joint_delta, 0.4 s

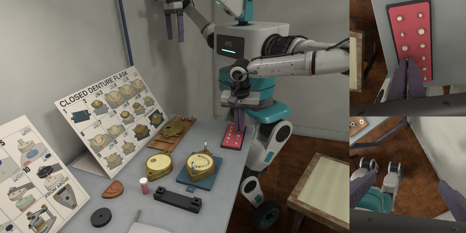R joints 158 48 -114 106 -41 106 -124, 310 -230 336, 0 0 -100, 0 -100 0, 128. L joints 119 74 -124 134 103 -78 99, 281 259 30, -15 -14 -98, 68 -73 0, 5. Torso joints 319. Base. Camera 786 852 497, -32 -83 -46, -91 41 -9

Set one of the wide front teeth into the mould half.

L522477548392568425384496 B500500500
